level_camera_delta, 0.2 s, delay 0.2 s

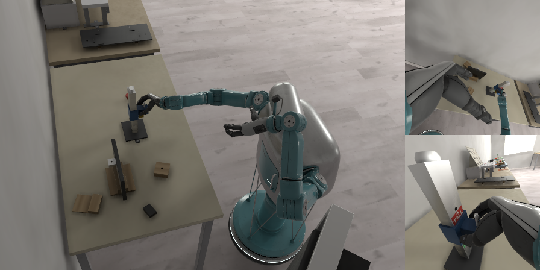R -197 1437 1370, -73 65 -22, -29 0 96, 50, tips 15 14 125, 21 79 125, 4 79 125. L 224 1019 953, -36 43 83, 76 -38 53, 96, tips 15 12 123, 21 -106 124, 4 -106 125. Base. Camera 1596, 7 76 64, 100 -9 0

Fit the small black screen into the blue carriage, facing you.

R506493502500500500499t500501500i500501500m501500500 L500500500
